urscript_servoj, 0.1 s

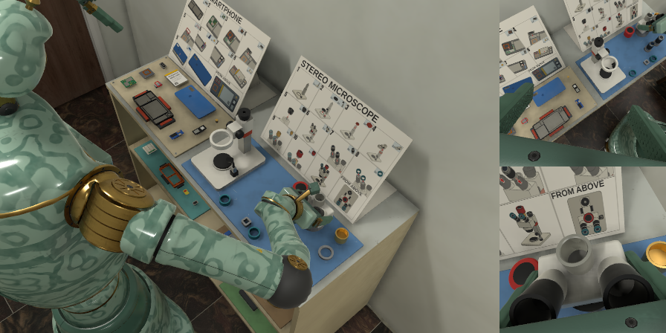R joints 52 64 -86 103 19 -58 -70, 513 -390 83, 72 -18 -67, -25 -97 0, 93. L joints 93 54 -50 118 130 -106 -143, 453 175 496, 40 -46 -79, -85 -50 -14, 110. Torso joints 367. Base. Camera -123 -657 1139, 48 37 -80, 61 -79 0
servoj([0.8996, 1.1151, -1.4947, 1.7908, 0.3230, -1.0067, -1.2134]) # right
rq_move(38) # right
servoj([1.6218, 0.9364, -0.8810, 2.0538, 2.2631, -1.8566, -2.4932]) # left
rq_move(0) # left
set_torso([0.367])
set_base([0.000, 0.000, 0.0000])

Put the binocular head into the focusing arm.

servoj([0.9007, 1.1176, -1.4934, 1.7985, 0.3273, -1.0130, -1.2139]) # right
rq_move(62) # right
servoj([1.6216, 0.9376, -0.8805, 2.0548, 2.2637, -1.8562, -2.4934]) # left
set_base([0.000, 0.000, 0.0001])
